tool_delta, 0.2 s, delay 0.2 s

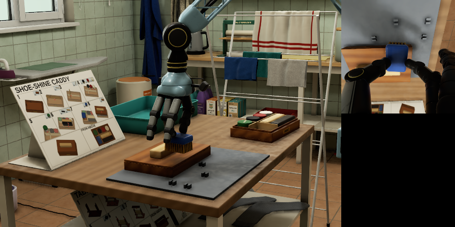R 13 399 1566, -1 100 0, -57 0 -82, 30, tips 0 -28 175, 30 98 175, 0 25 178, -30 98 175. Base. Camera 1408, 0 22 98, 100 2 0

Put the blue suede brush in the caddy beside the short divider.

R510378498501501501485t500515495i500498501m500478492r500498501 B500500500
